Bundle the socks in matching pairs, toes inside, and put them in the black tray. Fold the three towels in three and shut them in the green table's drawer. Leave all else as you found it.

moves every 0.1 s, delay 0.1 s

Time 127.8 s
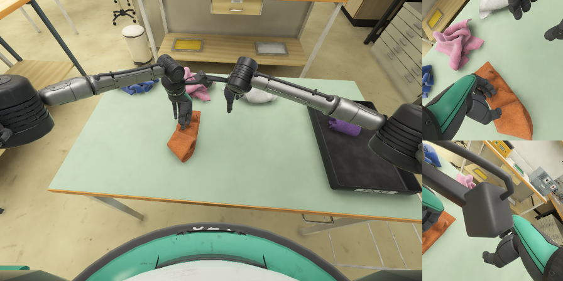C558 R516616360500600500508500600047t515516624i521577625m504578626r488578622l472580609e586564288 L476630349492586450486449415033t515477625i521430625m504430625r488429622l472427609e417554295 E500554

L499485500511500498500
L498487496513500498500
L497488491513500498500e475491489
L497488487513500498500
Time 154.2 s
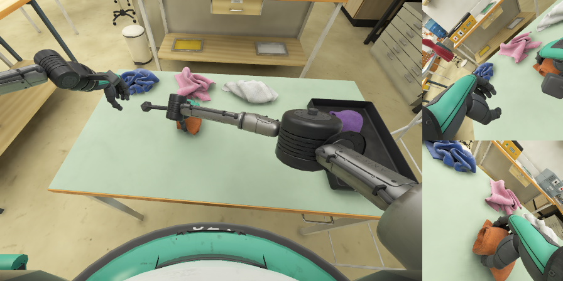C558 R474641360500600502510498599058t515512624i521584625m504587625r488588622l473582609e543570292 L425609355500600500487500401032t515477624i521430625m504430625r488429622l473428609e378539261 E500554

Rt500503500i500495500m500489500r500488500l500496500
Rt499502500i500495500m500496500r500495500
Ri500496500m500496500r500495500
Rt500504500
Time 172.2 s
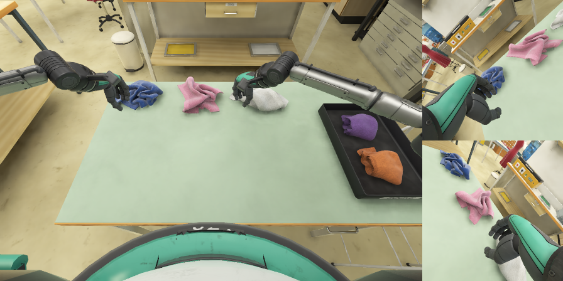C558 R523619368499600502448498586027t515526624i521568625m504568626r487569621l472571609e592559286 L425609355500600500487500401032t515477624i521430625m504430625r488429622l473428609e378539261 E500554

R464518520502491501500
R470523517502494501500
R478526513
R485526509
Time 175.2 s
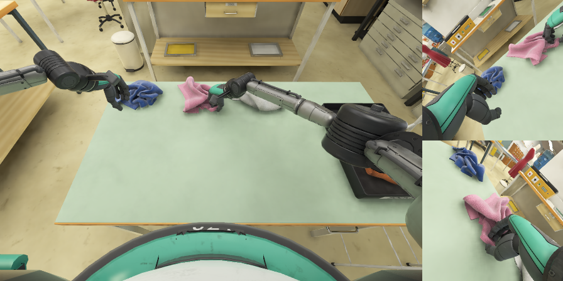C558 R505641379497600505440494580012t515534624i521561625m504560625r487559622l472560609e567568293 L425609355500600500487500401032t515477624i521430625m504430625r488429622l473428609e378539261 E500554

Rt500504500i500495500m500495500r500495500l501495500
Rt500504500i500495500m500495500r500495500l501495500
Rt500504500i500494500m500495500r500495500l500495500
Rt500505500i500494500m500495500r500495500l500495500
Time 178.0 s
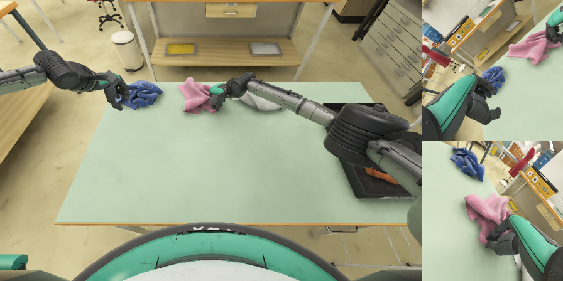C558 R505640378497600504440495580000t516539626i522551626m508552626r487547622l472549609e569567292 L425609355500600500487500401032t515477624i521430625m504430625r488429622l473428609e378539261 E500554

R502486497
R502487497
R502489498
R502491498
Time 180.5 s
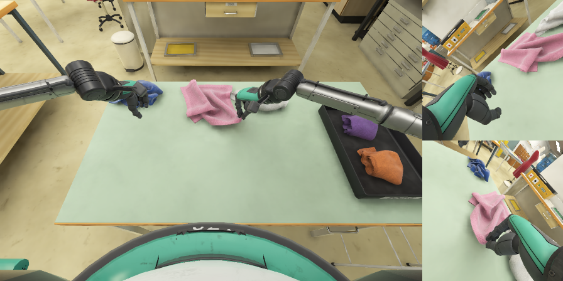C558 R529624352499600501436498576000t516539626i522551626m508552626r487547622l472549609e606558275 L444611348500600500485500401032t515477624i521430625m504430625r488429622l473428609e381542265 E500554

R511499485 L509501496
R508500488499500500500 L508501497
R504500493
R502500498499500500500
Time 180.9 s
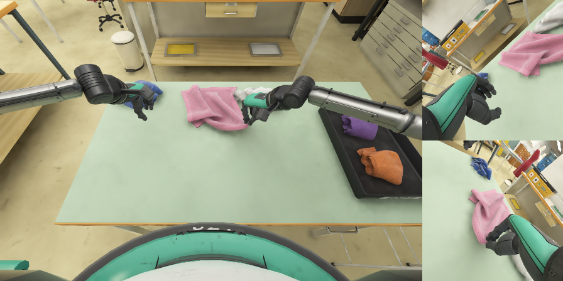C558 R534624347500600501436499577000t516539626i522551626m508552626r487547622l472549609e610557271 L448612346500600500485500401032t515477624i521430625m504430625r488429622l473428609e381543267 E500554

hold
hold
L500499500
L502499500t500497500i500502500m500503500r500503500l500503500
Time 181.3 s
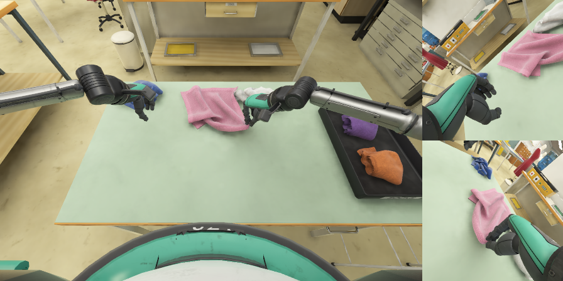C558 R534624346500600500436500577000t516539626i522551626m508552626r487547622l472549609e610557271 L448612346500600500485500401032t515477624i521430625m504430625r488429622l473428609e381543266 E500554

L508501500500498500500t500495500i500505500m500505500r500505500l500505500
L516503500500496500500m500505500r500505500l500505500
L524505500501493500500t500496500i500505500m500505500r500505500l500504500e513506518
L529507501501491501500t500496499i500502499m500502499r500503500e517506523
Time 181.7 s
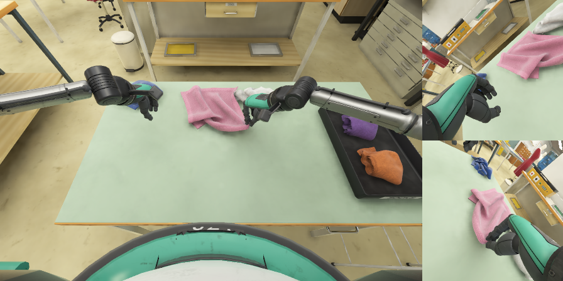C558 R534624346500600500436500577000t516539626i522551626m508552626r487547622l472549609e610557271 L454613346501600501491501400022t515472624i521435625m504435625r488435622l472433609e384544271 E500554

L533510502502489501500t501485496i500507498m500504498
L535513503502487500500t500499500i500501500m500501500
L536516503502486500500t501493499i500504500m500502500
L535518504502487500500t499507502i500497501m500499501
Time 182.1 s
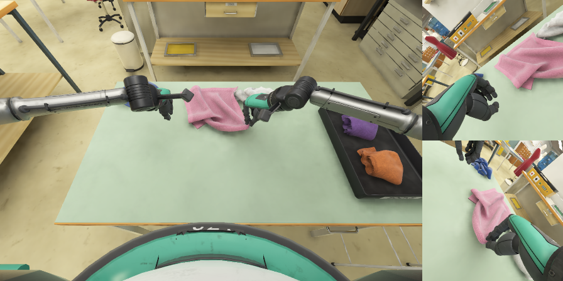C558 R534624346500600500436500577000t516539626i522551626m508552626r487547622l472549609e610557271 L468618348500600503509503400012t515465623i521439625m504438625r488436622l472434609e396550282 E500554

L534520505502489501500
L531522506501491501500e536516519
L526523506501495500500e531513514
L521523507501498500500
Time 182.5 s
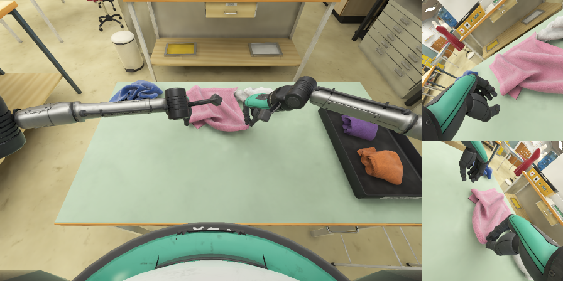C558 R534624346500600500436500577000t516539626i522551626m508552626r487547622l472549609e610557271 L480627350499600504522504402018t515469624i521436625m504437625r488436622l472434609e410558290 E500554

L516521506
L511516505
L506509502
hold
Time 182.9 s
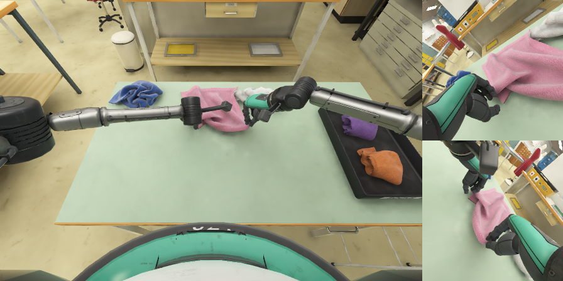C558 R534624346500600500436500577000t516539626i522551626m508552626r487547622l472549609e610557271 L486635352499600504522505403018t515470624i521436625m504437625r488436622l472434609e417562291 E500554

hold
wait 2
L500502501
L501506502
L501509503
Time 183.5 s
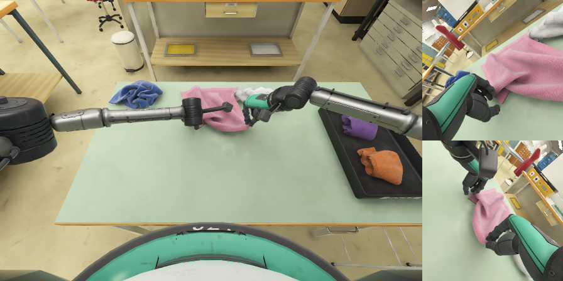C558 R534624346500600500436500576000t516539626i522551626m508552626r487547622l472549609e610557271 L486635352499600505522505403018t515470624i521436625m504437625r488436622l472434609e417562291 E500554

L501510504
L501510505
L500509505
L499507505
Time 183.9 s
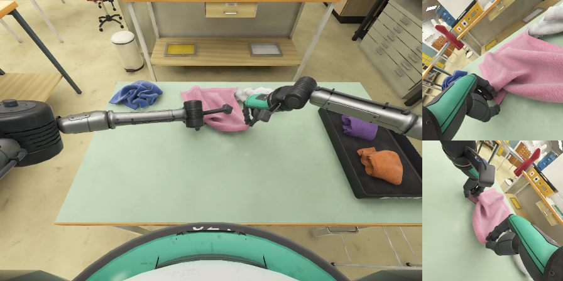C558 R534624346500600500436500577000t516539626i522551626m508552626r487547622l472549609e610557271 L486639354499600505522505403018t515470624i521436625m504437625r488436622l472434609e419564291 E500554

L500506505
hold
Lm500498501
Li500499501
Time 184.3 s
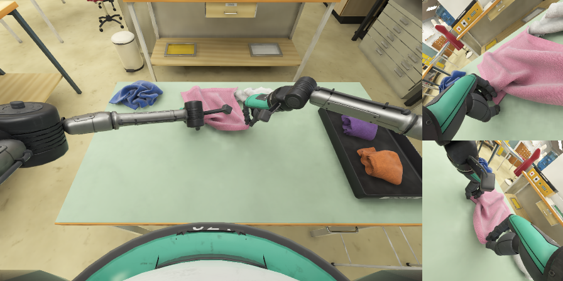C558 R534624347500600500436500577000t516539626i522551626m508552626r487547622l472549609e610557271 L486641356499600505522505403017t515470624i521438625m504438624r488436622l472434609e420565292 E500554

hold
Lt500497500i500500501m500501501r500503500l500502500
Lt500495500i500504500m500503501r500505500l500504500
Li500505500m500504501r500505500
Lt500495500i500505500m500505500r500505500l500504500
Lt500496500i500505500m500505500r500505500l500504500
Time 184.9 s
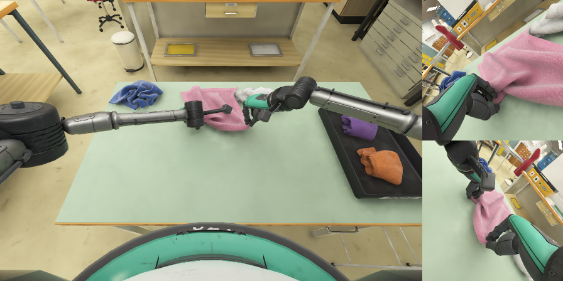C558 R534624346500600500436500577000t516539626i522551626m508552626r487547622l472549609e610557271 L486641356499600505522506403009t515466624i521441625m504441625r488441622l472438609e420565291 E500554

Lt500496500i500506500m500505500r500505500l500504500
Lt500495500i500506500m500505500r500505500l500504500
Lt500495500i500506499m500505500r500505500l500504500
Lt500495500i500507499m500505500r500505500l500504500
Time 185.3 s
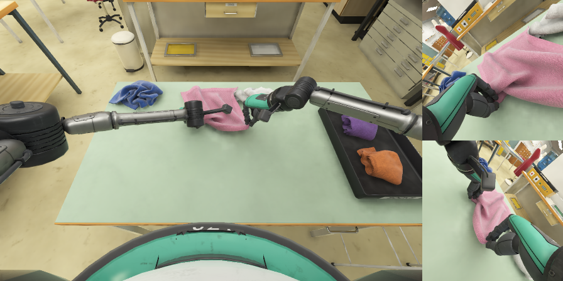C558 R534624346500600500436500576000t516539626i522551626m508552626r487547622l472549609e610557271 L486640356499600505522506403000t515461625i521447626m504447625r487447622l472443609e420565291 E500554

Lt500494500m500505500r500505500l500504500
Lt500494500m500504500l500504500
Li500501500m500501500l501505500
Lt502481493i499511496m501507497
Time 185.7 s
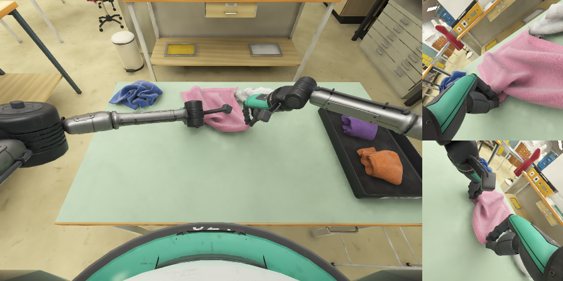C558 R534624346500600500436500576000t516539626i522551626m508552626r487547622l472549609e610557271 L486640356499600505522505403000t515459626i521450626m504451626r487453622l472448609e420564292 E500554

L499504499t504465484i498519492m501511495
Lt506456475i496525487m501513493l500501500
hold
hold
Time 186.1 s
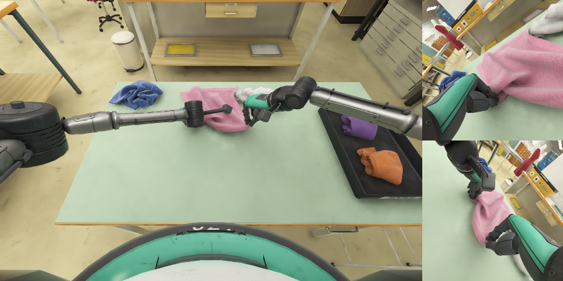C558 R534624346500600500436500576000t516539626i522551626m508552626r487547622l472549609e610557271 L486641356499600505522505403000t514453624i522450626m504455625r487453622l473451609e420565291 E500554

hold
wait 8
L499500497
L499498494
L498495492
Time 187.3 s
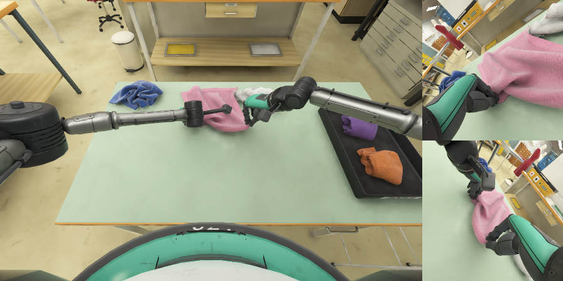C558 R534624346500600500436500576000t516539626i522551626m508552626r487547622l472549609e610557271 L486640356499600505522505403000t514452624i523450626m505455625r487453622l472451609e419564291 E500554

L499492491e493494500
L498490491
L498490491t506461477
L499492492
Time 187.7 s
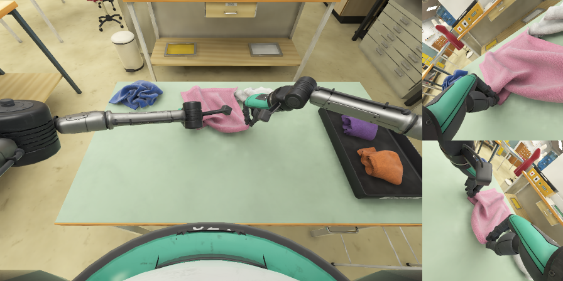C558 R534624346500600500436500576000t516539626i522551626m508552626r487547622l472549609e610557271 L485637352499600505522505403000t514452624i523450626m505454625r487453622l472451609e416562291 E500554

L499494494
L499497496t501505500i498500499m499495500r500496500l500496500
hold
Li499501499m499496501
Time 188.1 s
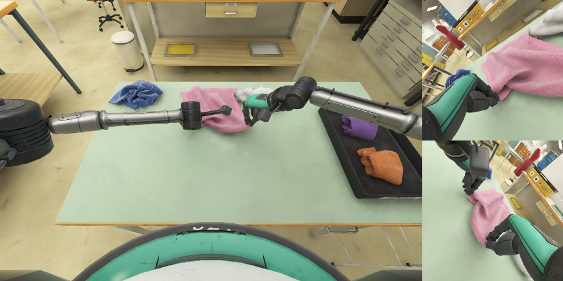C558 R534624346500600500436500576000t516539626i522551626m508552626r487547622l472549609e610557271 L485635350499600505522505403000t515454624i522447626m504453624r487451622l472449609e415562290 E500554

Lt503480490i498515494m500503498
Lt503476489i498516494
Lt502482492i499512495m500502499
L501499501502501500500t502494496i501505497m499495500r500494500l499495501
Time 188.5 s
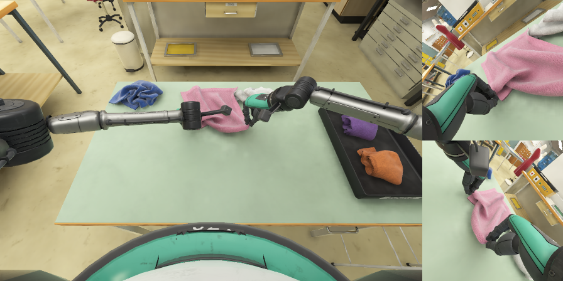C558 R534624346500600500436500577000t516539626i522551626m508552626r487547622l472549609e610557271 L485635350499600505522505403000t514453623i520446626m504452624r487449622l472447609e415562290 E500554

L501499502505502500500t501513500i502491500m498484502r500489500l499489501
L501499502508504501500t500527501i501482501m499478502r500478501l500484500
L501499503509504501500t500527502i500486500m500481502r500484500l500487500
L501499504511505501500i500488500m501489500l501491500
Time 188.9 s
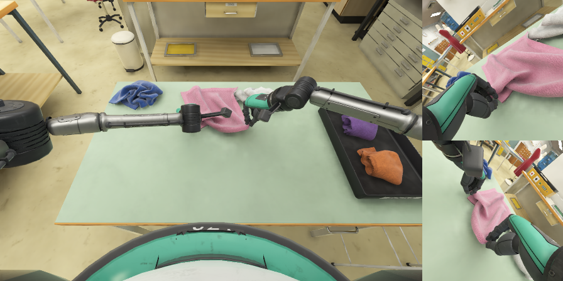C558 R534624346500600500436500576000t516539626i522551626m508552626r487547622l472549609e610557271 L485635351499599513518513402020t515469623i522435627m502434626r487433623l472434610e414563290 E500554

L501499505512505501500t500506500i499494499r500497499l501493500
L501499505512505502500m501498500
L502498505513505502500i499499500e499501500
L502499504513506501500t500499501
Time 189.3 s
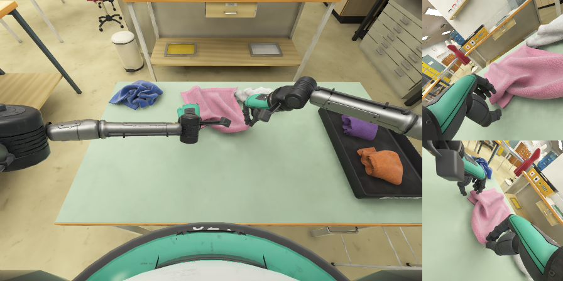C558 R534624346500600500436500576000t516539626i522551626m508552626r487547622l472549609e610557271 L486634354498596529511529405038t515480624i521427626m503427626r487427622l473426610e414564289 E500554

L501499505512506501500
L500499505511505501500i500501500
L501499504510504501500
L501500503509503501500
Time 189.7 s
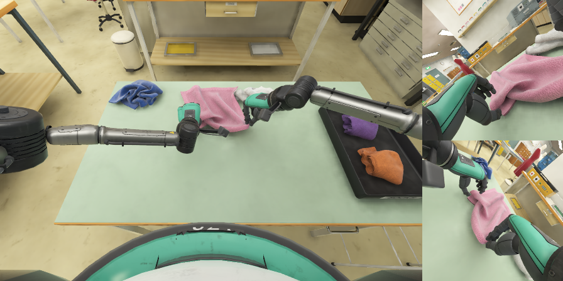C558 R534624346500600500436500576000t516539626i522551626m508552626r487547622l472549609e610557271 L486633356500589545503545411037t515479624i521427626m504427626r487427622l473425610e413565288 E500554

L501500503507503501500
L500503502
L500506501
L500508500
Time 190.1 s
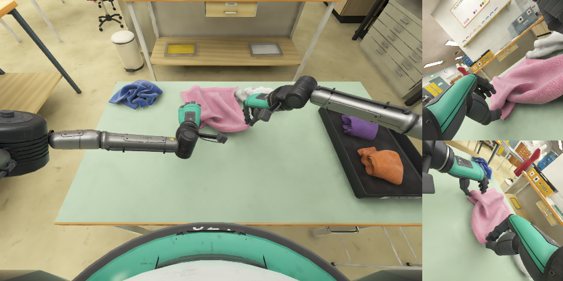C558 R534624346500600500436500577000t516539626i522551626m508552626r487547622l472549609e610557271 L487634357500585552500552415037t515479625i521427626m504427626r487427622l473425610e414566287 E500554

L500508500
L500508500501500500500
L500507500e504501501
hold
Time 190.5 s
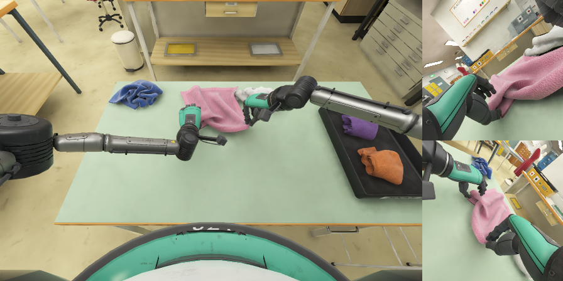C558 R534624346500600500436500576000t516539626i522551626m508552626r487547622l472549609e610557271 L487637358500585553500553415035t515478624i521427626m504427626r487427622l473425610e415568287 E500554

Lt501502500
Lt501503500
hold
L500502499t501504501
L499502497499500500500t501505501
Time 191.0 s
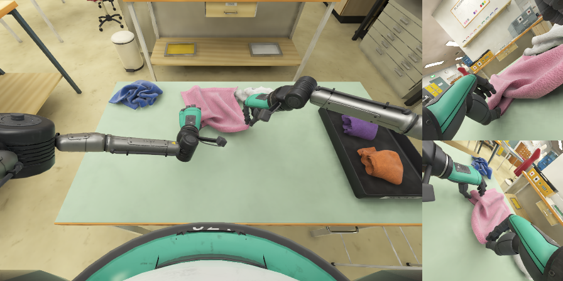C558 R534624346500600500436500576000t516539626i522551626m508552626r487547622l472549609e610557271 L487637358500585553500553415034t515476624i521427626m504427626r487427622l473425610e415568288 E500554

L499502494
L499502492498500500500t500507501
L499502490498500500500
L498502488497500500500t499508501
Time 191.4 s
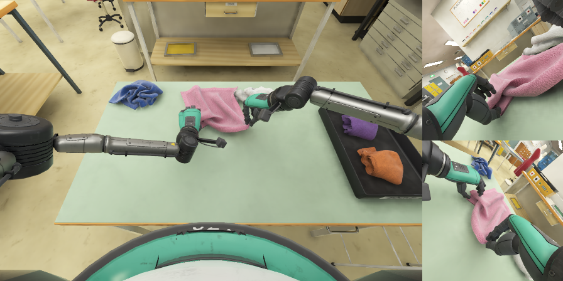C558 R534624346500600500436500576000t516539626i522551626m508552626r487547622l472549609e610557271 L487638355500586551500551414034t516476624i521427626m504427626r487427622l473425610e414568287 E500554

L498502487497500500500
L498502486496500500500t499509501
L498503486495500500500
L497503487492500500500t499509501
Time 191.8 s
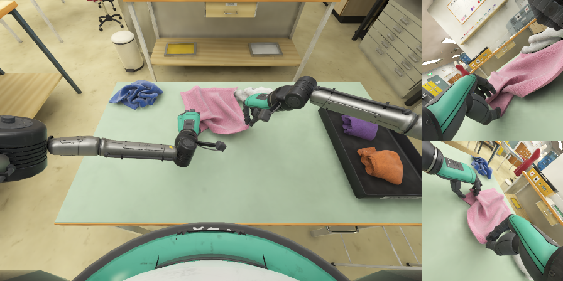C558 R534624346500600500436500576000t516539626i522551626m508552626r487547622l472549609e610557271 L486638350501588547500547412035t515477624i521427626m504427626r487427622l473425610e411567286 E500554

L497503488490500501500t499509501e495493501
L498503490490500501500t499510501
L498504491491500500500
L498504492493500500500
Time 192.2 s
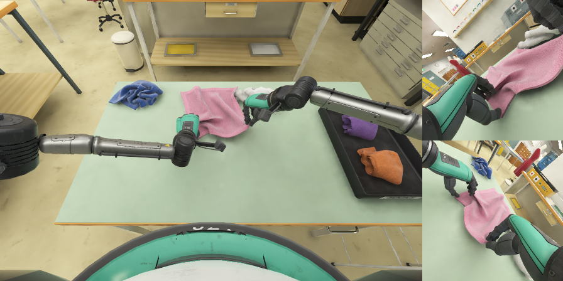C558 R534624346500600500436500577000t516539626i522551626m508552626r487547622l472549609e610557271 L485638346500593536500536407036t515478624i521427626m504427626r487427622l473425610e409565286 E500554

L498504493494500500500t499509501
L499504495
hold
Lt500509501
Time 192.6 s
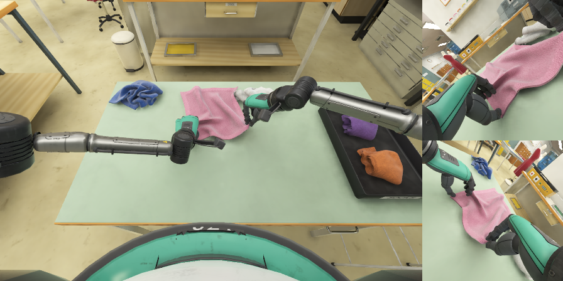C558 R534624346500600500436500576000t516539626i522551626m508552626r487547622l472549609e610557271 L485638344501595530500530405036t515479624i521427626m504427626r487427622l473425610e409564286 E500554

hold
L499503498499500500500
L499504499498502501500
L500504499496503501500
L500505500494505501500
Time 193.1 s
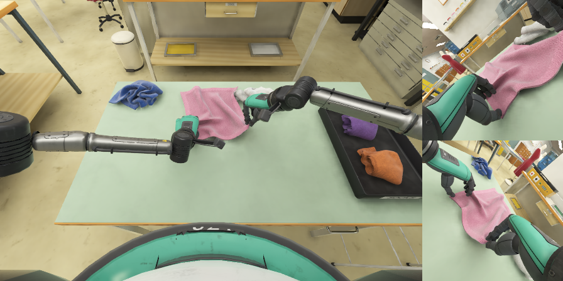C558 R534624346500600500436500576000t516539626i522551626m508552626r487547622l472549609e610557271 L485639343501596528497528404038t515480625i521427626m504427626r487427622l473425610e408563286 E500554

L500505500493507501500
L500505500492508501500
L500505500491508501500t500507501
L500505500491509501500e499488505
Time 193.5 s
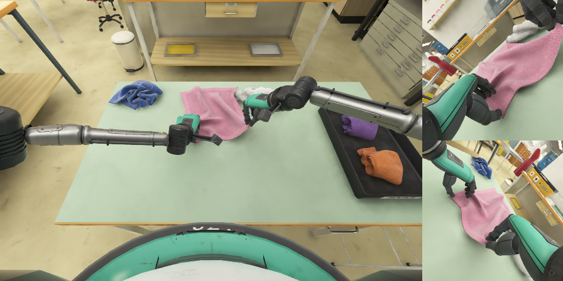C558 R534624346500600500436500576000t516539626i522551626m508552626r487547622l472549609e610557271 L486639344502599517487517402038t515480625i521427626m504427626r487427622l473425610e407560287 E500554

L501505500491509501500t500506501
L501505500491508502500
L501505500492508502500t501504500
L500505499494507501500
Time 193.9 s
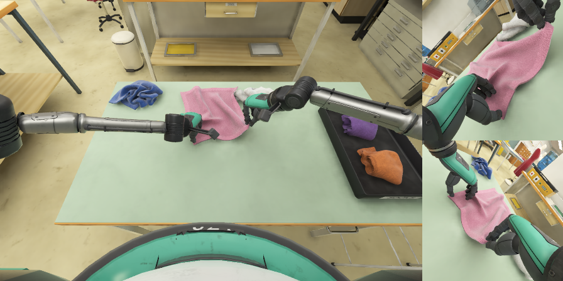C558 R534624346500600500436500577000t516539626i522551626m508552626r487547622l472549609e610557271 L486640344500600504475504403039t515481625i521427626m504427626r487427622l473425610e408555289 E500554

L499504499495505500500t501503500
Lt500502500i500500499
Lt500501500m500501500
L500504498t500499500
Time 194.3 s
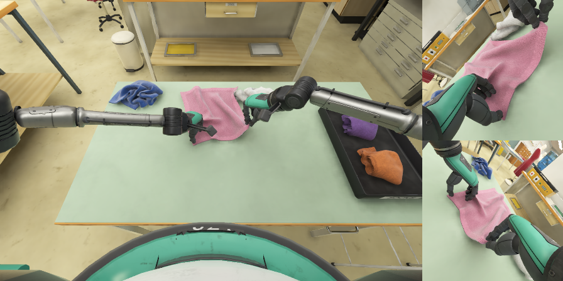C558 R534624346500600500436500576000t516539626i522551626m508552626r487547622l472549609e610557271 L486640344501600501471501404041t515483625i521427625m504427625r487427622l473425610e408554290 E500554

Lt500495499i500502500r500504500l500504500
Lt500486497i500506499m500503499r500506500l500506500
Lt502473493i500513497m501506498
Lt504464487i499519495m501510497r500503500
Lt504470487i499518495m500510497r500503500l500503500
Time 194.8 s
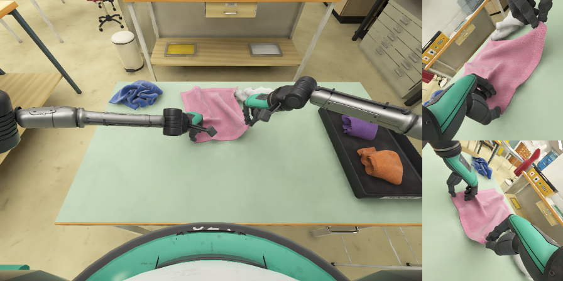C558 R534624346500600500436500576000t516539626i522551626m508552626r487547622l472549609e610557271 L486641343501600501471501404014t516464621i521436623m504432624r487433622l473431610e408554290 E500554

Lt502482491i500513496m500509498r500504500l500505500
Lt501488495i500514496m500507499r500505500l500506500
Lt501487495i500515495m500506500r500506500l500506500
Lt501486494i499516495m500506500r500506500l500505500
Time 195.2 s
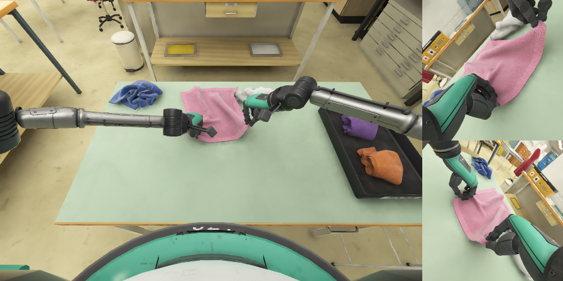C558 R534624346500600500436500576000t516539626i522551626m508552626r487547622l472549609e610557271 L486641343501600500471501404000t518450616i521441623m504442621r487437621l472435610e408554290 E500554

Lt502484492i499518494m500506499r500506500l500505500
Lt502483490i498518493m500506498r500505500l500505500
Lt502481489i498519492m500506498r500505500l500504499
Li498520492l500503499
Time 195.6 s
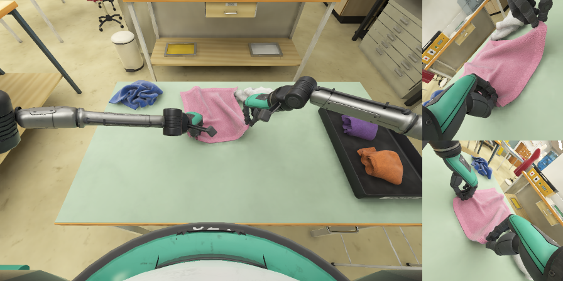C558 R534624346500600500436500577000t516539626i522551626m508552626r487547622l472549609e610557271 L486641343501600501471501404000t518450618i521443624m504448621r487444622l472442610e408554290 E500554

Lt504480489m501505499l500502500
Lt503479488i500521491r500502500l500502500
Li494515493m501505499r500503500l500503500
Lt504488493
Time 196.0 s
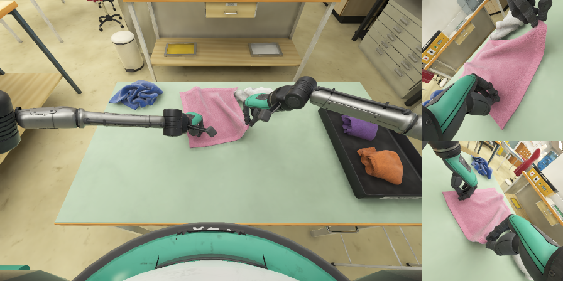C558 R534624346500600500436500576000t516539626i522551626m508552626r487547622l472549609e610557271 L486641343501600500471500404000t515441614i522452622m504450622r487448621l472446609e408554290 E500554

Lt501519510i500493504m500496503r500502500
Lt500516510i499496504m500500503r500504500l500504500
Lt500515509i499498503
Lt501513507i499501501m500502501
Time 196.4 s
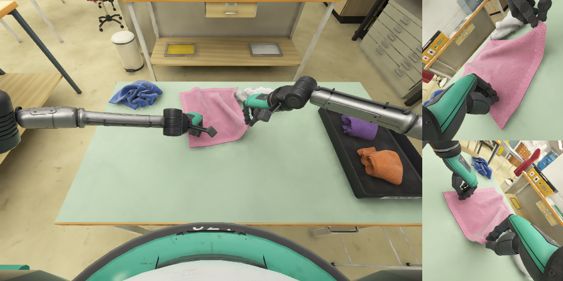C558 R534624346500600500436500576000t516539626i522551626m508552626r487547622l472549609e610557271 L487641343501600500471501404000t514443618i522450625m504450624r487452622l472449609e408554290 E500554

Lt501511506i499504499m500503500l501501500
L500500501500500500500m500503500
Lt501510505
Lt501507503
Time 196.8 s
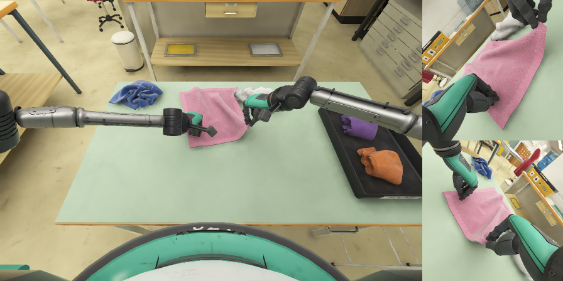C558 R534624346500600500436500577000t516539626i522551626m508552626r487547622l472549609e610557271 L487640343501600500471501404000t514444620i523448626m503452626r487453622l473451609e408554290 E500554

Lt503495497i497513495m501506497
Lt505482488i496520491m502510494
Lt506477484i496524488m502512493
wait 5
Lt506479486
hold
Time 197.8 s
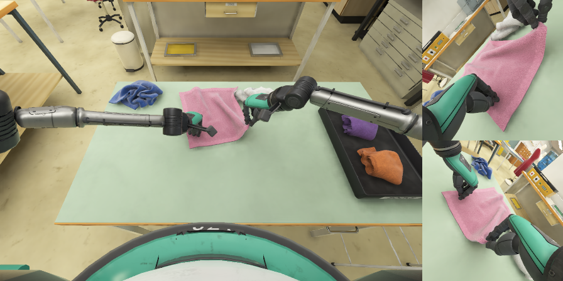C558 R534624346500600500436500576000t516539626i522551626m508552626r487547622l472549609e610557271 L487640343501600500471501404000t514442618i522452625m504453625r487453622l473451609e408554290 E500554

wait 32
L500497499t505483488i497517491m501508495r500497500l499498501
L500494499t503503500i499502498m500494499r500492501l498491502
L500492500t502525506i501479503m499475503r499473502l498478501
L500491501t502540507i500470501m500472502r500473501l501472499
L500494500500501500500i499474501m500478501r501482499
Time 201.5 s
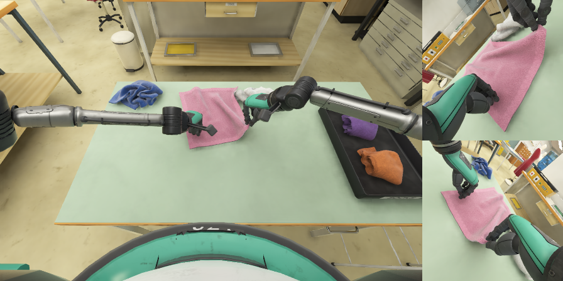C558 R534624346500600500436500576000t516539626i522551626m508552626r487547622l472549609e610557271 L487638343501600501471501404000t514443616i522448624m503442625r487436623l470436611e407553290 E500554

L500498498t501531504i498482500m501487499r501491498
L499501497500502500500i499495499m501494499r500495499l501496499
L498501497501503500500l500498500
L498500497501503500500t500502500
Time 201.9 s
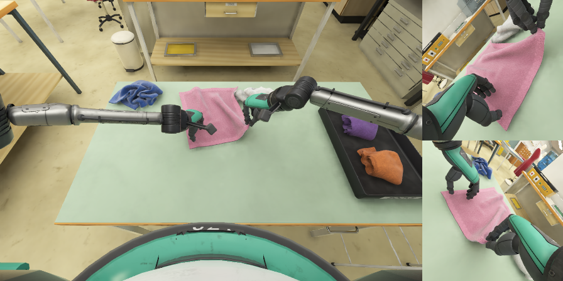C558 R534624346500600500436500576000t516539626i522551626m508552626r487547622l472549609e610557271 L486637342501600501468501405046t515484624i521422625m504422625r487422622l473420609e406552289 E500554

L498500497500504500500
L498501497500504500500
L498501497501504499500
L499501497501504499500
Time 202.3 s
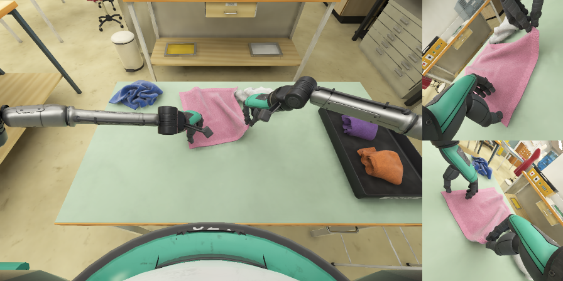C558 R534624346500600500436500576000t516539626i522551626m508552626r487547622l472549609e610557271 L486637341501600501463502407048t515485624i521422625m504421625r487421622l472419609e404552288 E500554

L498500497501503500500
L499500496501503500500
L499501497500503500500
L499501498500503500500
